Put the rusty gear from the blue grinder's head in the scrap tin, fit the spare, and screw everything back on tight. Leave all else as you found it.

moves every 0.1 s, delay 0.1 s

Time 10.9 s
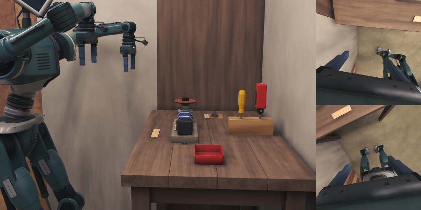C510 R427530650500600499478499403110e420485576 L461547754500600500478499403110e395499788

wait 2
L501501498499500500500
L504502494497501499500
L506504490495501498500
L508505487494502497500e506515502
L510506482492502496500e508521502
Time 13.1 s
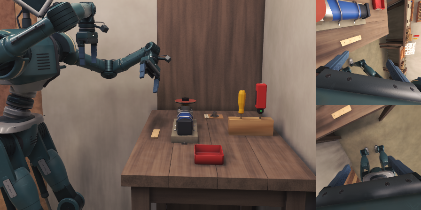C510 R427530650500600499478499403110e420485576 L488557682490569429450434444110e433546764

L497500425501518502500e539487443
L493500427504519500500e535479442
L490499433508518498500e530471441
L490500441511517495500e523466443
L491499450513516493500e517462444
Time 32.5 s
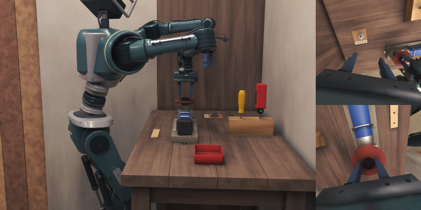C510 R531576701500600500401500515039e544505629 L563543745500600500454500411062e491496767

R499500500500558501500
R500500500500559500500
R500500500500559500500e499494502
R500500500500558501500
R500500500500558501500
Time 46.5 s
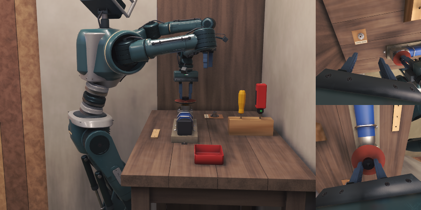C510 R531576701499600500401499483032e544505629 L563542745500600500454500411062e491496768

R500500500501442499500
R500500500501441499500e500501499
R500500500501441499500
R500500500501442499500
R500500500501442499500
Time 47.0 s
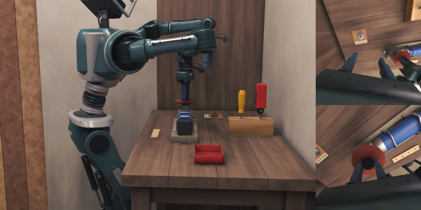C510 R531576701499600500465499406032e544506629 L563542745500600500454500411062e491495768

R500500500501441499500e500502498
R500500500501442499500
R500500500501445500500
R500500500501464500500
hold
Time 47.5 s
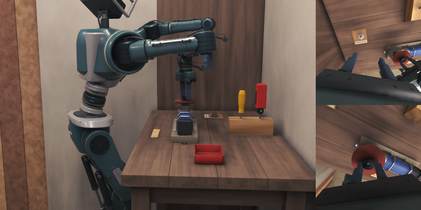C510 R531576701500600500560500420032e544508629 L563543745500600500454500411062e491496768

hold
hold
R500500500500500500510
R500500500500500500507
hold
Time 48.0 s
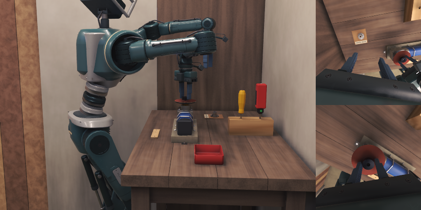C510 R531576701500600499564499423042e544508629 L563542745500600500454500411062e491496768

hold
R500500500501513500500e499496500
R500500500501535500500
R500500500500551501500
R500500500500557501500
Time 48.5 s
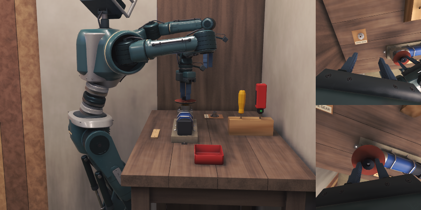C510 R531576701500600500536500407039e544507628 L563543745500600500454500411062e491496767

R500500500500558500500
R500500500500558500500e500496500
R500500500500558501500
R500500500500558501500
R500501500500559501500e499496501
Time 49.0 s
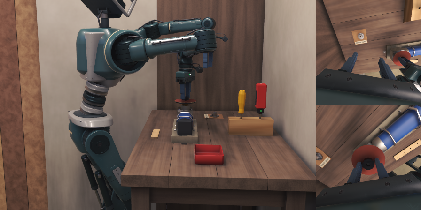C510 R531576701500600500438500422039e544506629 L563542745500600500454500411062e491495768

R500500500500559500500
R500499500500558500500
R500499500500558500500
R501500500500558501500
R500500500500558501500e499495502
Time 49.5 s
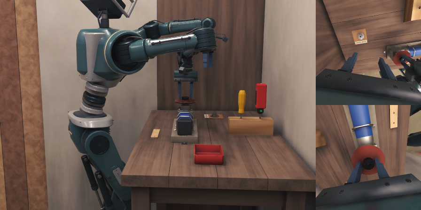C510 R531575701500600500400500504039e544505629 L563542745500600500454500411062e491496768

R500500500500558501500
R500500500499559500500
R500500500500559500500
R500500500500558500500e499494502
R500500500500558501500
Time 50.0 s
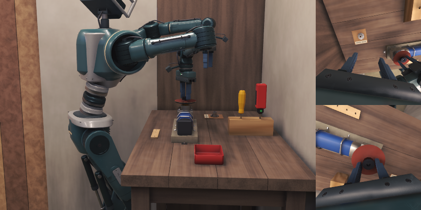C510 R531576701500600500463500593039e543503629 L563542745500600500454500411062e491496767

R500500500500559501500
R500500500500545500500
R500500500500523500500
hold
hold
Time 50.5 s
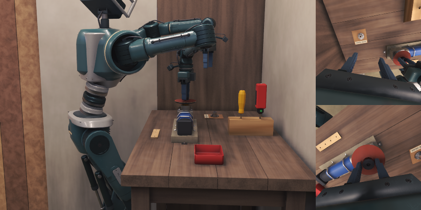C510 R531576701500600500534500594039e543502629 L563542745500600500454500411062e491496768

R500500500500500500483
hold
hold
hold
R500500500500487500500
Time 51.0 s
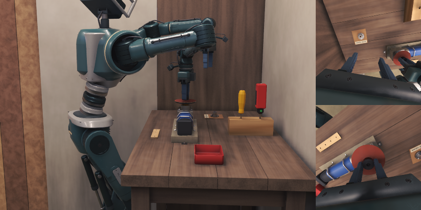C510 R531576701500600500535500594032e543502629 L563543745500600500454500411062e491496768

R500500500500465500500
R500500500500448499500e500501501
R500500500500443499500
R500500500500442499500
R500500500500441499500
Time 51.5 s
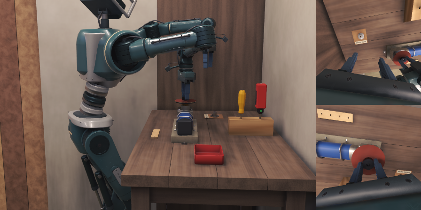C510 R531576701500600500464500593032e543502629 L563543745500600500454500411062e491496768

R500500500500441499500e500501501
R500500500500441499500
R500500500500442499500
R500500500500442499500
R500500500500442499500e501502498
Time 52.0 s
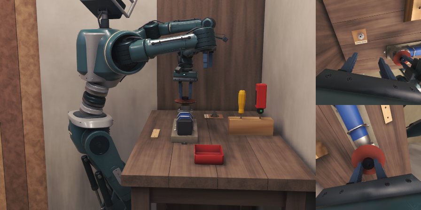C510 R531575701500600500401500515032e544504629 L563543745500600500454500411062e491496767

R500500500500442499500
R500500500500442499500
R500500500501441499500e500502498
R501500500501441499500
R501500500501442499500
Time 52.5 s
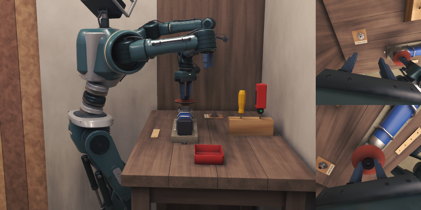C510 R531575701499600500438499422032e544506629 L563543745500600500454500411062e491495768

R501500500501442499500e500502498
R501500500501441499500
R501500500501441499500
R501500500501442499500e500501498
R501500500501442499500
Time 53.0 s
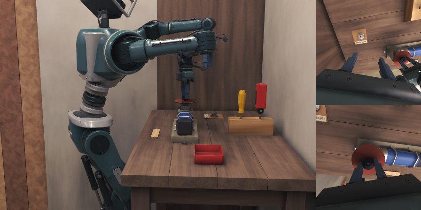C510 R531575701500600499537499407032e544507629 L563542745500600500454500411062e491495768

R501500500501442500500
R501499500501454500500
R500497500501476500500
R500496500
hold
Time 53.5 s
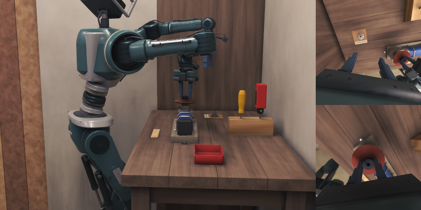C510 R531575701500600501590501456032e544508628 L563542745500600500454500411062e491495768

hold
hold
R501490497499504500500
R504480492499509500500e496486492
R513480478500514500500
R521487464500518500500
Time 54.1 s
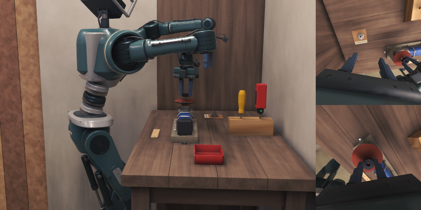C510 R532570700500600500587500450032e543505626 L563543745500600500454500411062e491496768

R525494456500520500500
R526499456500520500500
R526505456500520500500
R526508456500520500500e480507462
R525513456499520500500
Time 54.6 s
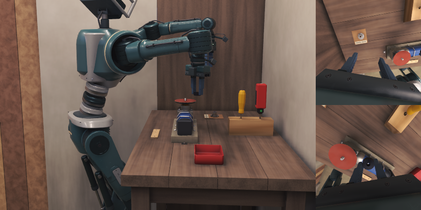C510 R543567681500600501568501426032e536507604 L563542745500600500454500411062e491496767

R524517458499520500500
R522524460499520500500
R522529464500520499500
R518536470500520500500
R514541476500520500500
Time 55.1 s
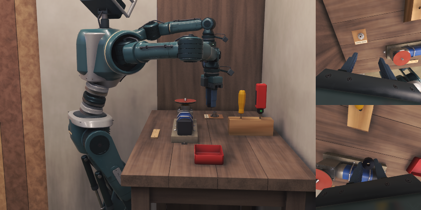C510 R556578658500600500533500406032e526513590 L563542745500600500454500411062e491496768

R511546482500520500500
R508548487500519500500e502509501
R504544493500517499500e505508506
R502537498500514499500
R500527500500508500500
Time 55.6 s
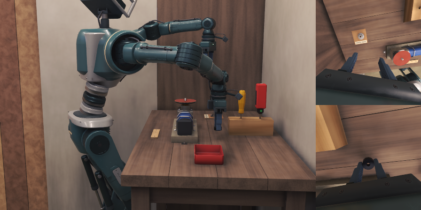C510 R562602649500600500499500400032e526519589 L563542745500600500454500411062e491495768

R499516500500503500500
R500507500
hold
hold
hold
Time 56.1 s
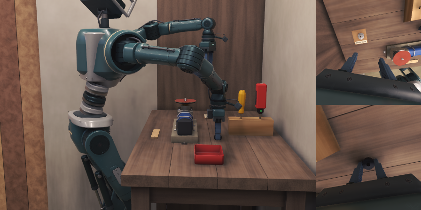C510 R561609648500600500491500400032e527521591 L563542745500600500454500411062e491495768

R500501501500500500514
hold
hold
hold
hold
hold
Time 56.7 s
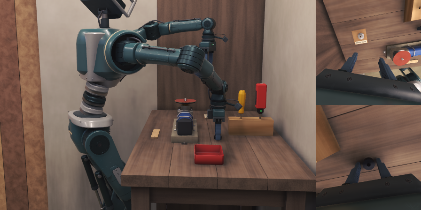C510 R562610649500600500491500400046e527521591 L563542745500600500454500411062e491496768

R500487500
R499474501500501500540
R497460505500504500540
R494452510500506500540
R489451518500507500540
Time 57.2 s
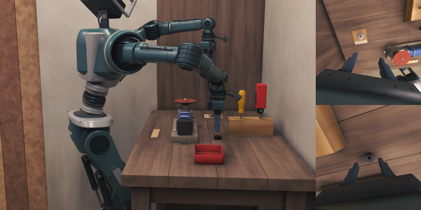C510 R561597650500600500488500401061e526519589 L563542745500600500454500411062e491495768

R484455527500508501540e506487507
R480463535500508501535e513485516
R477470540500507500500
R475477543500507500500
R474482545500508501500
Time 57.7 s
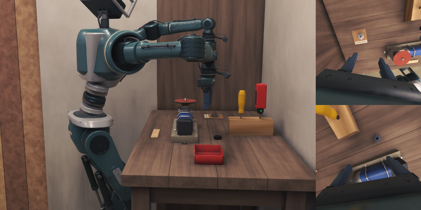C510 R551577666500600500475500403106e529512594 L563543745500600500454500411062e491496768

R473487548500508501500
R472490548500507500500e521489544
R472493548501507500500e518488545
R473495546501508500500
R478498539501508501500
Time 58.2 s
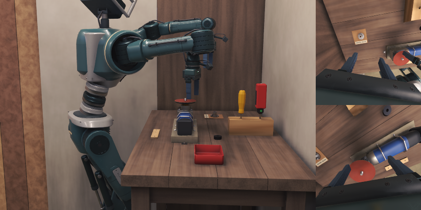C510 R537571691500600500462500408110e540506614 L563542745500600500454500411062e491495768

R483500529500507501500
R491500516
hold
R500500500501500500500
hold
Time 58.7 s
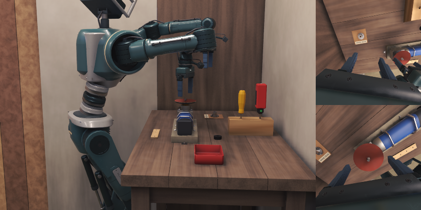C510 R531571701500600500454500411110e544505629 L563542745500600500454500411062e491496768

R500502500
R501511500
R501521499
R500522499
R500517500
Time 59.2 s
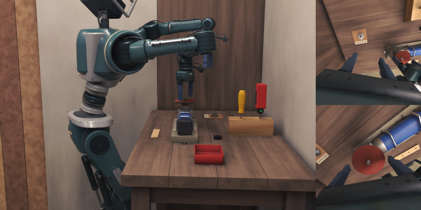C510 R531577701500600500454500411110e544507628 L563542745500600500454500411062e491496768

R500508500
R500503500
R500500500
R500500500500501500479
hold
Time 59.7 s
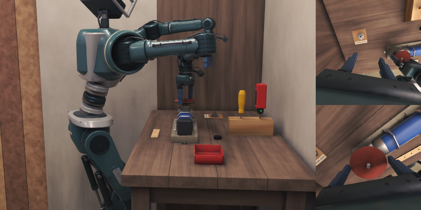C510 R531580701500600500454500411108e544510629 L563542745500600500454500411062e491496768

hold
hold
hold
hold
R500494500500500500494
R500488500
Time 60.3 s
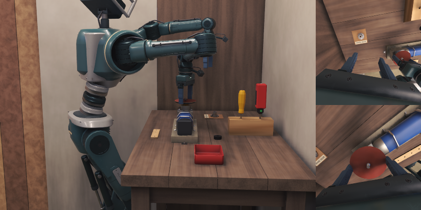C510 R531580701500600500454500411093e544510629 L563542745500600500454500411062e491496768

R500484500
R500485499
R500491500
hold
hold
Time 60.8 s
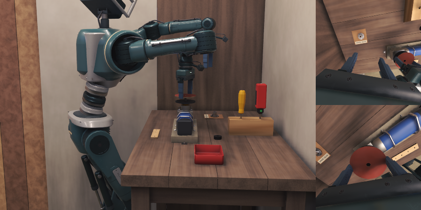C510 R531573701500600500454500411093e544507628 L563542745500600500454500411062e491496768

R500500500
R501500498500499500500e499495499
R506500490500497500500e498498488
R512500479500494500500e495501476
R519501466500493500500e491504463
R524501458500493500500e486503454
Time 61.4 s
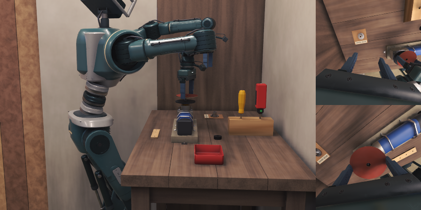C510 R534573697500600500458500409093e543506623 L563542745500600500454500411062e491495768

R527501454500493500500
R527503453500493499500
R528507453499493499500
R527511454499493500500
R526516456499493500500
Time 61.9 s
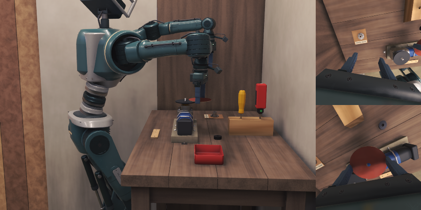C510 R547575674500600501470501405093e534510600 L563542745500600500454500411062e491496768

R525521457500492499500
R522530462500492499500
R519537468500493500500
R515544476499493500500e496509497
R510547484500493499500e501508501
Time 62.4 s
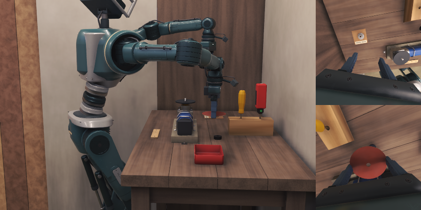C510 R559588653500600501483501401093e525516588 L563542745500600500454500411062e491496768

R505542492500494499500
R502534497500496500500
R501522500500498500500
R500513500
R500505500
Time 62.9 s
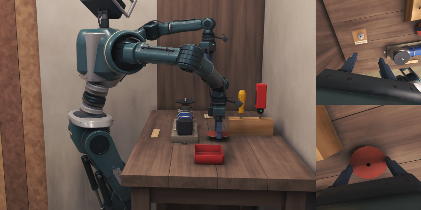C510 R562607648500600500492500400093e527520590 L563543745500600500454500411062e491496768

R499502500
hold
hold
R499501500500500500517
hold
hold
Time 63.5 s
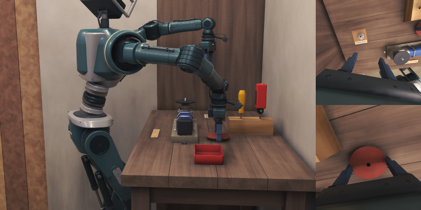C510 R562609648500600500492500400098e527521590 L563542745500600500454500411062e491496768

hold
hold
hold
R500488500500501500500
R500474501500502500500
R497460505500504500500
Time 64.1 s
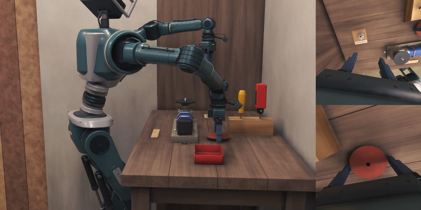C510 R562607648500600500491500400110e527520590 L563543745500600500454500411062e491496768

R493453511500506500500
R489452520500507500500
R484456528500508500500e506485507
R480463535500508501500
R477471539500507501500
